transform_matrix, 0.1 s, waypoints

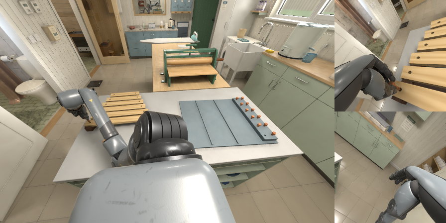R 586 -68 339, 0 0 -100, 100 0 0, 96, tips 17 -13 122, 29 106 123, 6 107 125, -18 107 121. L -365 582 101, 0 0 -100, 72 -69 0, 8, tips 17 -35 124, 25 -60 124, 6 -60 125, -14 -43 56. Base. Head 83 45. Camera 60 81 587, 9 71 -70, 99 -12 0
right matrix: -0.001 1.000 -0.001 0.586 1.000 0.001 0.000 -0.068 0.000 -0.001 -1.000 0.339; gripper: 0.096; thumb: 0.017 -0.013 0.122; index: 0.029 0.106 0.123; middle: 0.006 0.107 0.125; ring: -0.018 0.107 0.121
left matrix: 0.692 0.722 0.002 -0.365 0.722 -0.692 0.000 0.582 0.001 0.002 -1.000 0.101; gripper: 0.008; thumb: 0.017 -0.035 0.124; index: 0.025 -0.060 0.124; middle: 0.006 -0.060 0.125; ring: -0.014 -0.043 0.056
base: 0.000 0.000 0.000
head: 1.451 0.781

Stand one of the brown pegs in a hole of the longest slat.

right matrix: -0.001 1.000 -0.001 0.585 1.000 0.001 0.000 -0.068 0.000 -0.001 -1.000 0.339
left matrix: 0.700 0.714 0.002 -0.365 0.714 -0.700 -0.002 0.582 0.000 0.003 -1.000 0.097; gripper: 0.000; thumb: 0.018 -0.049 0.120; index: 0.025 -0.054 0.122; middle: 0.006 -0.052 0.122; ring: -0.013 -0.042 0.057
